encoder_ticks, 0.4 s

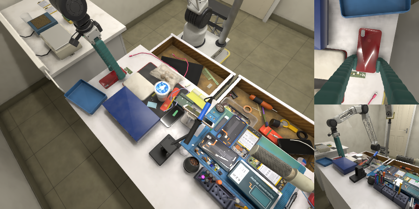R joints 1 23 94 0 71 0, 806 -7 32, -14 0 -99, 0 -100 0, 64. Torso joints 140. Camera 1013 578 728, -28 -34 -90, -71 70 -4
2054,2314,3115,2048,2852,2043,64,140

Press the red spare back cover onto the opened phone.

2053,2315,3122,2048,2843,2043,64,140
